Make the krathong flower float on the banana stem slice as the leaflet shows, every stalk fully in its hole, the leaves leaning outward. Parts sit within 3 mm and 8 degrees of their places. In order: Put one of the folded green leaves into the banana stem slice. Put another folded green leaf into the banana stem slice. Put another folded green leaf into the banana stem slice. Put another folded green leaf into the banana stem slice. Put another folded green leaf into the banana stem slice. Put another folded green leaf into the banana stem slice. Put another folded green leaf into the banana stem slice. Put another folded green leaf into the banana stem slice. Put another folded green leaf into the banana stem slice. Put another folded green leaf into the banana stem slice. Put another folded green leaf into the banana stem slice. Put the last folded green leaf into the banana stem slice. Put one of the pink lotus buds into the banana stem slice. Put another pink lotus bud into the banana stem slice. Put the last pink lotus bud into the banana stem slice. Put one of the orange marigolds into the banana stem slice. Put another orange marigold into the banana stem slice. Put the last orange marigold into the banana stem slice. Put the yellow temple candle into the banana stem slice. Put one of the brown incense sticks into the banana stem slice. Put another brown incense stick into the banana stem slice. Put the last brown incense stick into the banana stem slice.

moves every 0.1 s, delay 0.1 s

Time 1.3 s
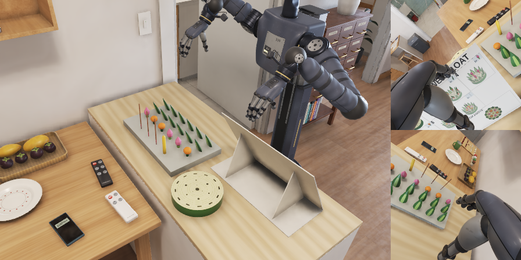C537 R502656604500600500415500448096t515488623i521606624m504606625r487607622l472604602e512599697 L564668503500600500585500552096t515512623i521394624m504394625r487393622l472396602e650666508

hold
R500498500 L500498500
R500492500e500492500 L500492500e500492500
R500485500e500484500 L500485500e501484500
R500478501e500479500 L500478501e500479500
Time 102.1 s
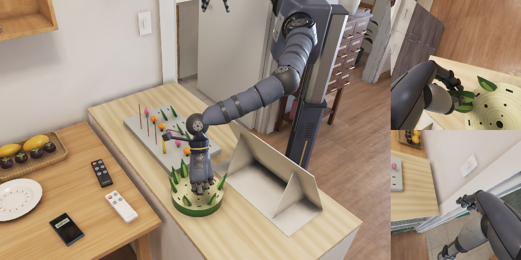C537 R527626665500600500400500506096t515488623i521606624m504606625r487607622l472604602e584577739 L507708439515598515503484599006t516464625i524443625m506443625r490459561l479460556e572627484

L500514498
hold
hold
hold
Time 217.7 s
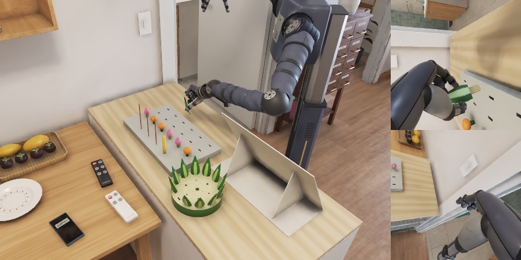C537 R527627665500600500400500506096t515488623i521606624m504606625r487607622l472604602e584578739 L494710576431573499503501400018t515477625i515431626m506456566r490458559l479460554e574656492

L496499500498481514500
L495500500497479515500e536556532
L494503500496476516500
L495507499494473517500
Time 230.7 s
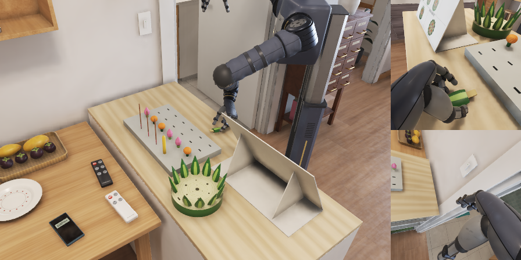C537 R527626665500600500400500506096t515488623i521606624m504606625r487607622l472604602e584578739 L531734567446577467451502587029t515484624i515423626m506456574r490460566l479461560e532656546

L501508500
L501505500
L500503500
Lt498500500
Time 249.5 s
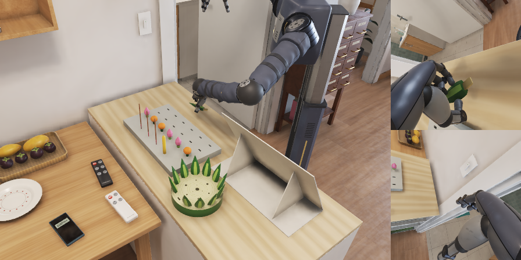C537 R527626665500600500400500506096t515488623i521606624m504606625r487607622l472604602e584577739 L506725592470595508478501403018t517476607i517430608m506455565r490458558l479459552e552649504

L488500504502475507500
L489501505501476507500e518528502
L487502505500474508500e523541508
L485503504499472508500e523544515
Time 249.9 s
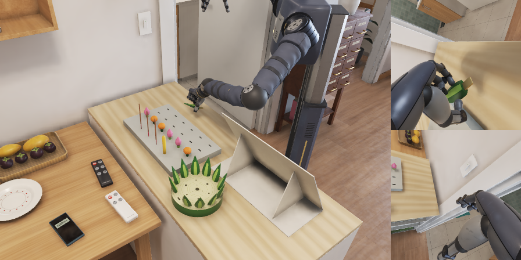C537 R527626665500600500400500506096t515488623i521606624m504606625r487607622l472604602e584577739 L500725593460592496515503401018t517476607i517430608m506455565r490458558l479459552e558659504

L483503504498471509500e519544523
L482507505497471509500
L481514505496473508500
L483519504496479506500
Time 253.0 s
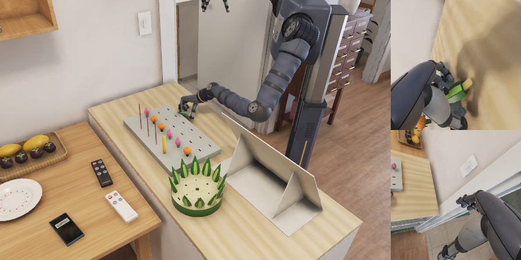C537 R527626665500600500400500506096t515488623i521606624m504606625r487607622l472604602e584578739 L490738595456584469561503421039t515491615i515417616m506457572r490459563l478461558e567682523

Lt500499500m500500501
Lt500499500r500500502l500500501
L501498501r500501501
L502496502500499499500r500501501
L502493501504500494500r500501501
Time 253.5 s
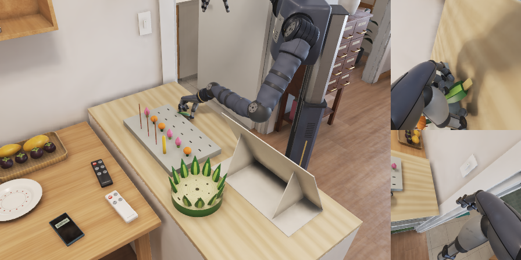C537 R527626665500600500400500506096t515488623i521606624m504606625r487607622l472604602e584578739 L490737595456584469562503421039t515490616i515416616m506457574r490459565l479461560e567682524

L500491499508501489500
L498491498511502484500
L497491498513502480500
L497491497514502478500
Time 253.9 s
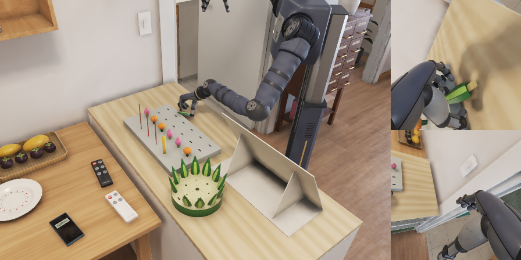C537 R527626665500600500400500506096t515488623i521606624m504606625r487607622l472604602e584578739 L490734595472594480561502420039t515490616i515416616m506457574r490460566l479461560e561676519

L497492498514502478500
L498494498514502479500
L497496498513501481500
L498497499509501487500
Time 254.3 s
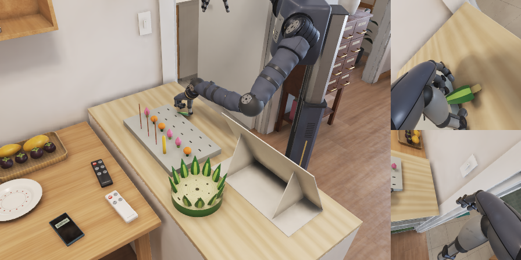C537 R527626665500600500400500506096t515488623i521606624m504606625r487607622l472604602e584578739 L490731595502600500559499419039t515490616i515416616m506457574r490460566l479461560e555669517

hold
L500499500501500499500
hold
hold
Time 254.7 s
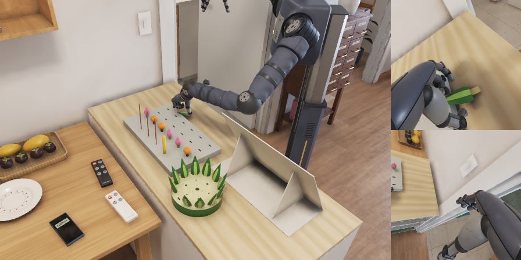C537 R527626665500600500400500506096t515488623i521606624m504606625r487607622l472604602e584578739 L490731595510599506558499419039t515490616i515416616m506457574r490460566l479461560e554668518

Lt500502501i499498502
Lt501507505i499492506
Lt500514508i500485508
Lt499517506i501484505
Lt498514502i501492502
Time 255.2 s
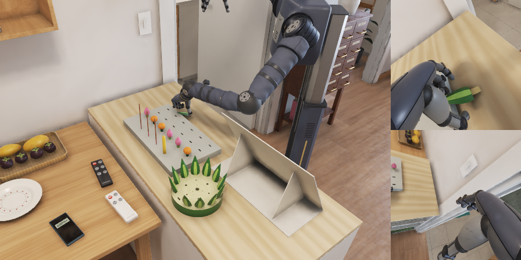C537 R527626665500600500400500506096t515488623i521606624m504606625r487607622l472604602e584578739 L490731595510599506558499419056t515501622i514403624m506457574r490460566l479461560e554669518

Lt502507500i501495499
Lt501504500i500497500
hold
hold
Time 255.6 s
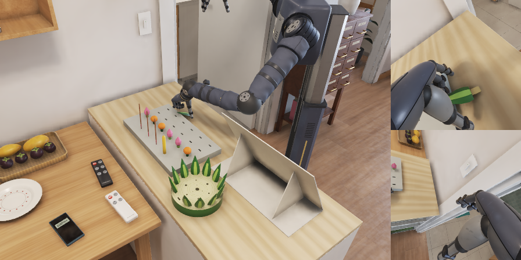C537 R527626665500600500400500506096t515488623i521606624m504606625r487607622l472604602e584578739 L490731595510599506558499419071t516512623i515395623m506457574r490460566l479461560e554669518

hold
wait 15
L500501500t500490502i500514502
Lt500486502i500518502
L501502500t500486501
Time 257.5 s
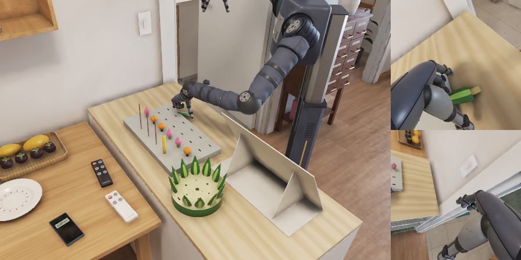C537 R527626665500600500400500506096t515488623i521606624m504606625r487607622l472604602e584578739 L490731595510599506558499419064t515508624i515402625m506457574r490460566l479461560e554669518

L501502500501499501500i500511500
L501503500i500511500
L500503500i500511500
L500503500t500498498i500510500
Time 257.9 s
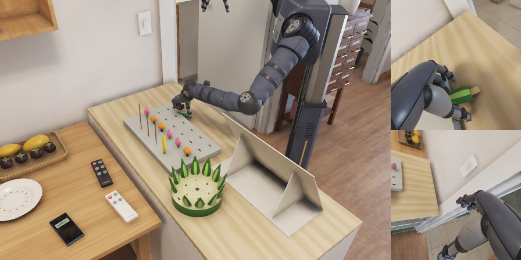C537 R527626665500600500400500506096t515488623i521606624m504606625r487607622l472604602e584578739 L490732595509599507559500419042t515495626i515419626m506457574r490460566l479461560e555669518

L500502500501500501500t500491500i500505500
L501502500t500489500i500503500
L501502500t500489500
L500502500500500501500t500500499i500502500
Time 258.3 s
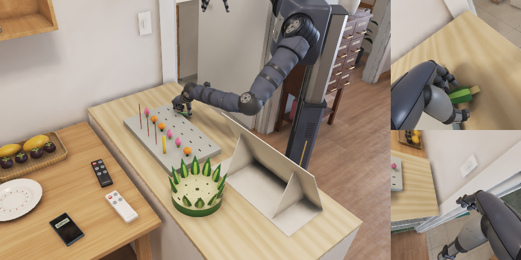C537 R527626665500600500400500506096t515488623i521606624m504606625r487607622l472604602e584578739 L491733595508599508559502419031t515487625i515426626m506457574r490460566l479461560e555670517

L500502500t500492499i501511498m500500499r500500499l500500499
L500502500t500498500i500501500m500500501r499500500l501500500
L500502500t500495500m500500501
Lr500500501
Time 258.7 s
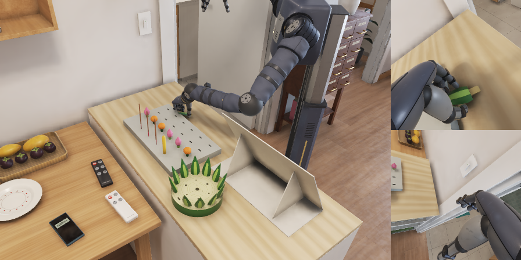C537 R527626665500600500400500506096t515488623i521606624m504606625r487607622l472604602e584578739 L490734595507599508559502419023t515482624i516431625m506457574r490460566l479461559e556670518

hold
Li500499500
hold
hold
hold
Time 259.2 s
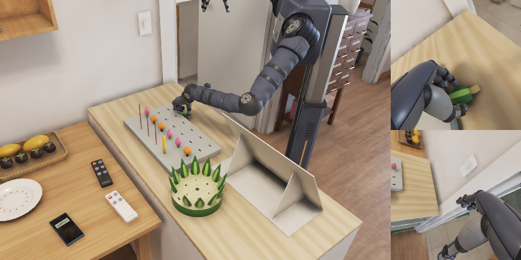C537 R527626665500600500400500506096t515488623i521606624m504606625r487607622l472604602e584578739 L490734595507599508559502419023t515480624i515427626m506457575r490460566l479461560e556670518

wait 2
L501500499501498500500t500496500i500505500
L502500499502497500500i500506500
L502500499t500496500
Lt499500500i500502499
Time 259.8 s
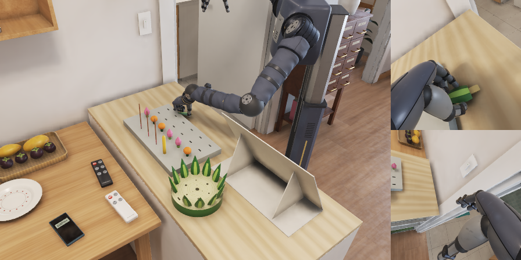C537 R527626665500600500400500506096t515488623i521606624m504606625r487607622l472604602e584578739 L491734595507599510561504421019t516478624i515430626m506457575r490460566l479461560e557671517

Lt500498500i500503499m500500498r500500499l500500499
Lr500500498l500500498
Lm500500497
L501498500r500499498
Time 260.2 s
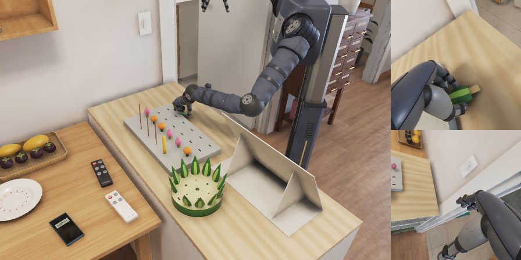C537 R527626665500600500400500506096t515488623i521606624m504606625r487607622l472604602e584578739 L491734595507599510561504421020t515478625i515431625m506457572r490460565l479461558e557671517

L501495500
L500494500
L499496500
hold
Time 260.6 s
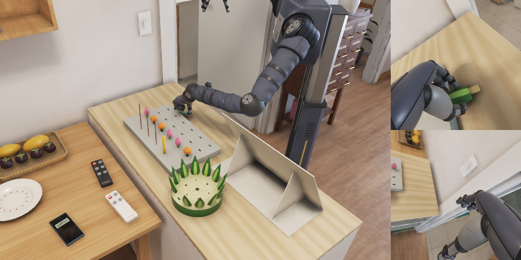C537 R527626665500600500400500506096t515488623i521606624m504606625r487607622l472604602e584578739 L491732595507599510561504421020t515478625i515431625m506457571r490459564l479461558e557670516

hold
hold
L501495501496500504500
L502490501492500509500
L502486501490500513500
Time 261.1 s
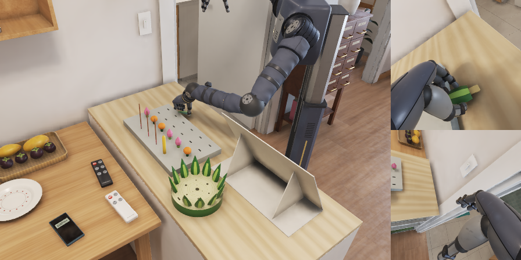C537 R527626665500600500400500506096t515488623i521606624m504606625r487607622l472604602e584578739 L491731595503600506561503421020t515478625i515431625m506457571r490459564l479461558e557670515

L502485500488500515500
L499484500486501517500
L497485499485501519500
L495486498484500520500
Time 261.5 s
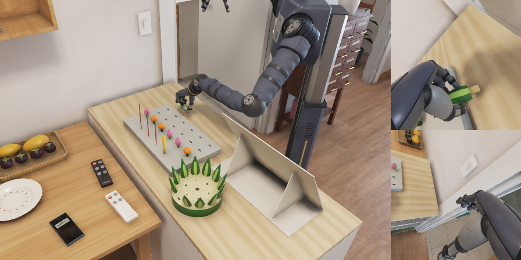C537 R527626665500600500400500506096t515488623i521606624m504606625r487607622l472604602e584578739 L490724594480597488559502420020t515478625i515431625m506457571r490459564l479461558e559671515

L494488497484500520500
L492491496483500521500e501506508
L491494495483500521500
L491496495484500520500
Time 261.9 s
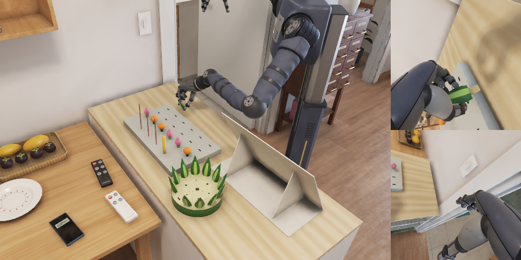C537 R527626665500600500400500506096t515488623i521606624m504606625r487607622l472604602e584577739 L486719592453581466559500419020t515478625i515431625m506457571r490459564l479461558e559674518

L492499495484500519500
L493501496485500518500
L494503497487501517500
L496503498489501515500
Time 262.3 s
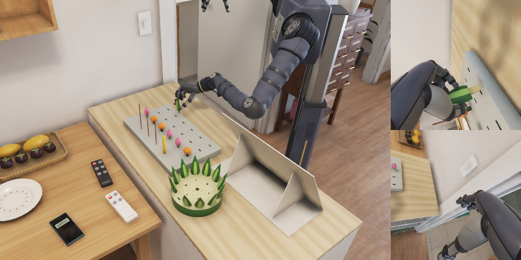C537 R527626665500600500400500506096t515488623i521606624m504606625r487607622l472604602e584577739 L482718589434556450559499419020t515478625i515431625m506457571r490459564l479461558e562678522

L498503498490500512500
L499501499494500507500
hold
hold
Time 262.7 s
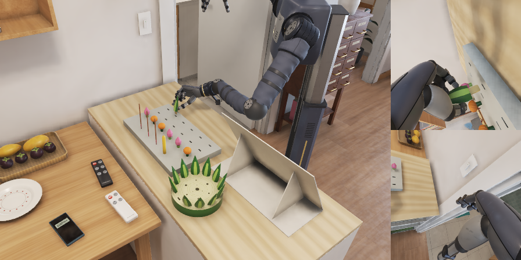C537 R527626665500600500400500506096t515488623i521606624m504606625r487607622l472604602e584577739 L481718589427540445559498419020t515478625i515431625m506457571r490459564l479461558e563680524

L499502498500500501500
L499504498
L499504498500499501500
L500503500
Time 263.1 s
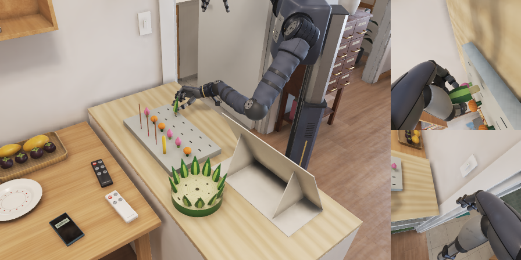C537 R527626665500600500400500506096t515488623i521606624m504606625r487607622l472604602e584577739 L481719588426540445559498419020t515478625i515431625m506457571r490459564l479461558e563680524

L500503500
L500503500
L500503500
L500503500
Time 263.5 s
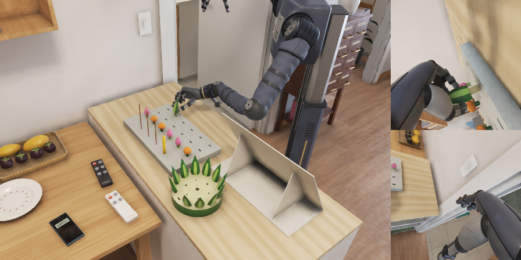C537 R527626665500600500400500506096t515488623i521606624m504606625r487607622l472604602e584577739 L480721588426539445560499420020t515478625i515431625m506457571r490459564l479461558e564681525

L500504500
L501504501
hold
hold
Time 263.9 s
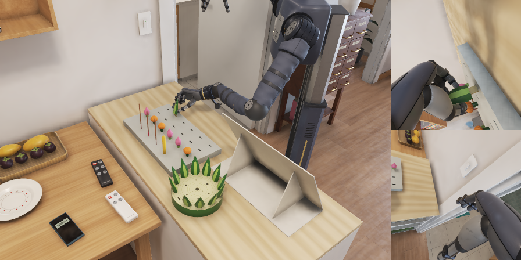C537 R527626665500600500400500506096t515488623i521606624m504606625r487607622l472604602e584577739 L481722588426539445560499420020t515478625i515431625m506457571r490459564l479461558e564681526

hold
L500503500
L500506500499500500500
L501507500
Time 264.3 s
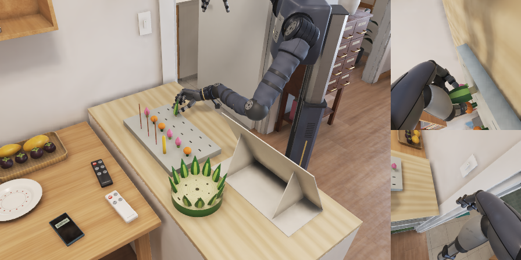C537 R527626665500600500400500506096t515488623i521606624m504606625r487607622l472604602e584577739 L481724588426539445560498420020t515478625i515431625m506457571r490459564l479461558e564682526

L501507500499500501500
L501506500
L500504500
L500502500
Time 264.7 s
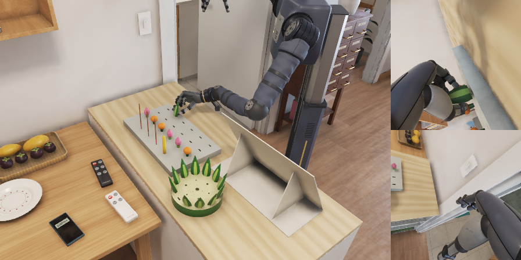C537 R527626665500600500400500506096t515488623i521606624m504606625r487607622l472604602e584577739 L481726588426538444560498420020t515478625i515431625m506457571r490459564l479461558e565682527

hold
hold
hold
Lt500499500i500501500
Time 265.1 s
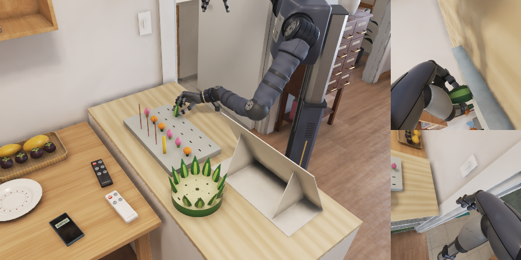C537 R527626665500600500400500506096t515488623i521606624m504606625r487607622l472604602e584577739 L481726588426538444560498420020t515478625i515431625m506457571r490459564l479461558e565682527

L500500500t499500500i500501500
Lt500502500i500498500
Lt500503500i500497500
Lt500504500i500496500
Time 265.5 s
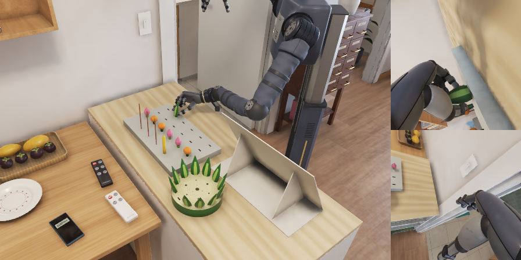C537 R527626665500600500400500506096t515488623i521606624m504606625r487607622l472604602e584577739 L481726588426538444560498420022t515480625i515429625m506457571r490459564l479461558e565682527

Lt500507500i500491500m500500501r500500501
Lt500510500i500488500m500500502l500500501
Lr500500502
Lm500500502l500500501
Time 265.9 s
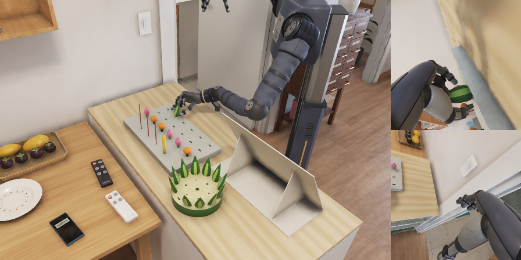C537 R527626665500600500400500506096t515488623i521606624m504606625r487607622l472604602e584577739 L481726588426538444560498420037t515489625i515418626m506457573r490459565l479461558e565682527

Lt500501500r500501501l500500501
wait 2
L501499500
L501498501
L503496502
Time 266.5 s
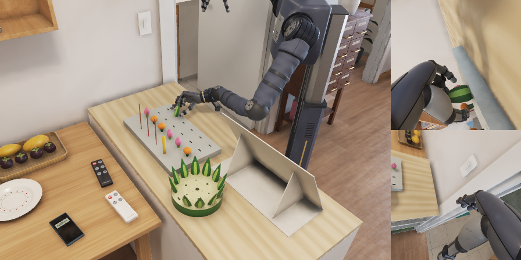C537 R527626665500600500400500506096t515488623i521606624m504606625r487607622l472604602e584577739 L481726588426538444560498420039t515491625i515416625m506457574r490460566l479461559e565682527

L505493504
L508490506e498498498
L511486508
L514482510
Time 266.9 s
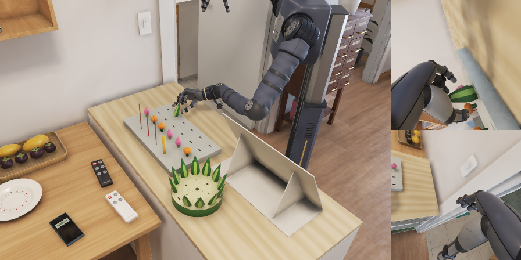C537 R527626665500600500400500506096t515488623i521606624m504606625r487607622l472604602e584578739 L484722591426538444560498420039t515491625i515416625m506457574r490460566l479461559e564682527

L516480511
L512484509
L506492504
hold
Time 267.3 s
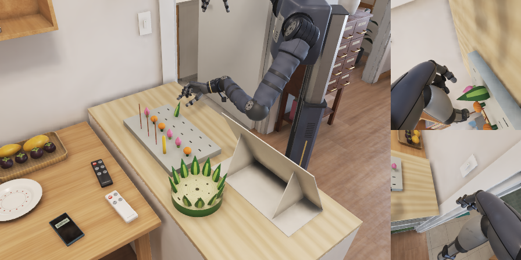C537 R527626665500600500400500506096t515488623i521606624m504606625r487607622l472604602e584578739 L489715594426538444560498420039t515491625i515416625m506457574r490460566l479461559e565683527

L500500500
hold
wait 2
L500500501
hold
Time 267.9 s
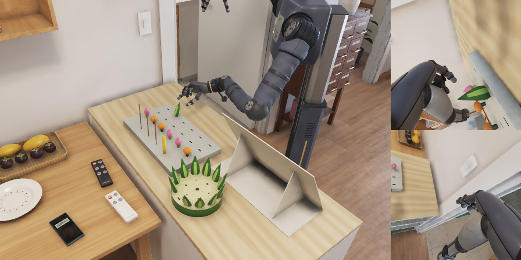C537 R527626665500600500400500506096t515488623i521606624m504606625r487607622l472604602e584578739 L489715595426538444560498420039t515491625i515416625m506457574r490460566l479461559e565683527

hold
L500499500
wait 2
L500500500t500503500i501496500m500500504
Lt500509501i503489501m499495523
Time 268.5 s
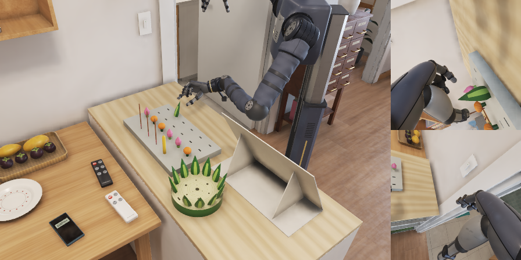C537 R527626665500600500400500506096t515488623i521606624m504606625r487607622l472604602e584578739 L489715595426538444560498420040t515491625i515415626m506457575r490460566l479461559e565683528

Lt500516500i506483500m498472544
Lt500518498i506483498m499448544
Li505489498m500445527
Lm503462507
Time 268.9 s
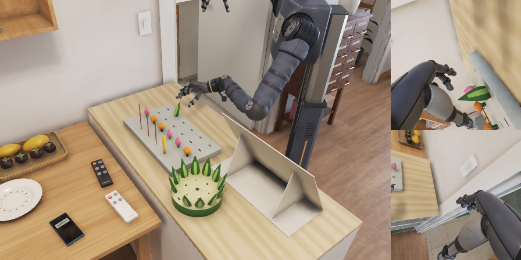C537 R527626665500600500400500506096t515488623i521606624m504606625r487607622l472604602e584578739 L489715595426538444560498420091t515510624i522396625m505411625r490460566l479461559e565683528

Lm502483500
Li501500500
Lm500498500
L500498500t500492501i500504501m500505500
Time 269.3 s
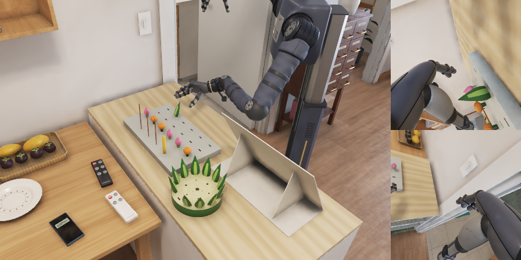C537 R527626665500600500400500506096t515488623i521606624m504606625r487607622l472604602e584578739 L489715595426538444560498420096t515512623i524394624m507394625r490460566l479461559e565683528

L500490500t500484501i500512501m500512500
L500481499500501500500t500485501i500515501m500512500
L500477499502505497500t500488500i500512500m500512500
L500478498504509493500t500487500i500511500m500512500
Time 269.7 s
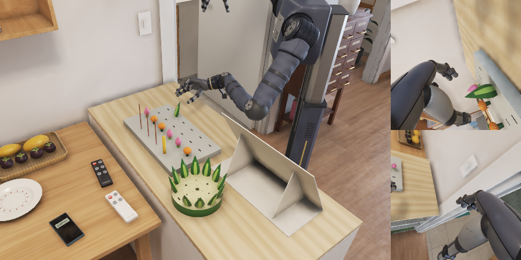C537 R527626665500600500400500506096t515488623i521606624m504606625r487607622l472604602e584578739 L489709595425540447557498418072t515495624i524409625m506407625r490460566l479461559e564681525

L500483497505512490500t500486500i500512500m500512500
L500489497505515488500t500486500i500512500m500512500e491473471
L499491497505517487500t500489500i500512500m500512500
L499492497504517487500t500491500i500512500m500512500
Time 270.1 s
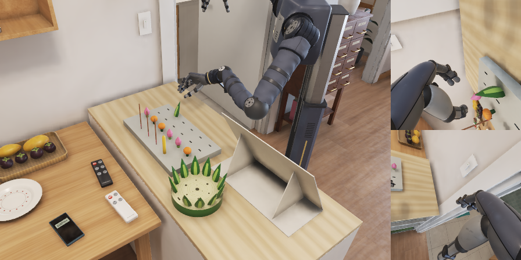C537 R527626665500600500400500506096t515488623i521606624m504606625r487607622l472604602e584577739 L489704594424555466538496408041t515479624i524423626m506423625r490460566l479461559e560670513

L499492497503517487500t500491500i500512500m500512500
L498492497502517486500t501497499i500503499m500502499
L498492497502517486500t502483495i499509498m500509497r500499498l500499498
L497493496501517486500t500499500i500502500m500502500r499500500l501500500
